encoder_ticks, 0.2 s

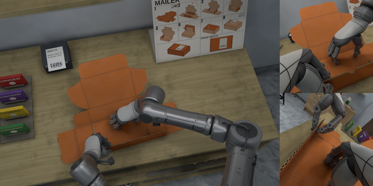R joints 51 46 -65 100 86 -51 -37, 590 -98 18, 2 0 -100, 1 100 0, 65, tips 12 10 134, 24 92 135, 6 90 135, -11 94 131. L joints 17 17 -51 122 -2 -84 74, 503 -4 52, 3 -38 -92, -100 -10 1, 0, tips 16 -35 133, 23 -48 132, 6 -49 132, -11 -50 130. Torso joints 754. Base. Camera 162 -68 1298, 40 -8 -91, -20 -98 0
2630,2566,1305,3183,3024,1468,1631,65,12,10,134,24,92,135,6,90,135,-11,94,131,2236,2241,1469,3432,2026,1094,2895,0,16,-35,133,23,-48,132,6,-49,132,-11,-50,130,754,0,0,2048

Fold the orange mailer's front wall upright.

2629,2563,1293,3172,3029,1478,1622,49,12,17,133,24,89,136,6,91,135,-11,94,131,2279,2224,1520,3387,2156,1038,2882,0,9,-63,121,20,-36,126,6,-43,130,-11,-48,130,754,0,0,2048
